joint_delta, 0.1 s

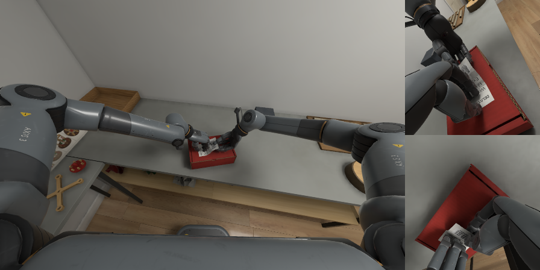R joints 63 56 -91 79 -54 50 -87, 522 -62 896, -18 92 -36, 5 -36 -93, 0, tips 16 37 123, 24 51 124, 6 53 125, -13 48 121. L joints 81 51 -107 108 80 -18 -2, 502 17 876, 0 1 -100, -23 97 1, 13, tips 17 -32 124, 25 -61 124, 6 -62 124, -14 -62 121. Torso joints 720. Base. Head 1 52. Camera 121 2 1469, 62 1 -78, 2 -100 0

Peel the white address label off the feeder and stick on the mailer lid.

R503497502493503507499500t500500499i500501500m500500500r500501500 L488489495482508509485504t500501500i501494501m500499501r500500500 T499 B500500500
